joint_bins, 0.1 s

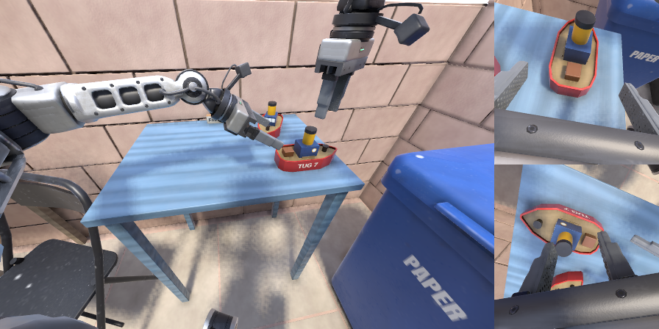R joints 123 10 -106 60 -58 98 169, 508 -59 184, 0 0 -100, -85 53 0, 49. L joints 98 51 -93 104 -67 37 -21, 510 60 111, 34 -77 -54, -91 -41 0, 110. Torso joints 231. Base. Head 15 39. Camera 122 21 315, 75 19 -63, 25 -97 0

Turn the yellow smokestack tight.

132 130 125 134 132 126 129 115 130 130 129 129 130 131 128 255 128 128 128 128 128 128
